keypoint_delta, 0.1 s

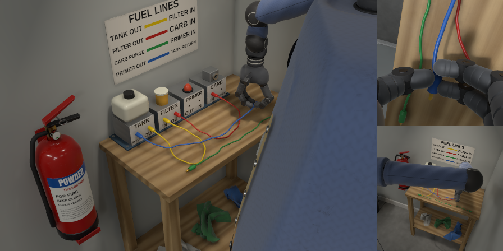R 213 847 1329, 0 100 0, -83 0 56, 0, tips 0 -19 159, 15 1 160, -15 7 162. Base. Camera 919, -2 57 82, 100 4 0

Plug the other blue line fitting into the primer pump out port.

R482493516497500503503500496t500519488i500487491m500481489 B500500500
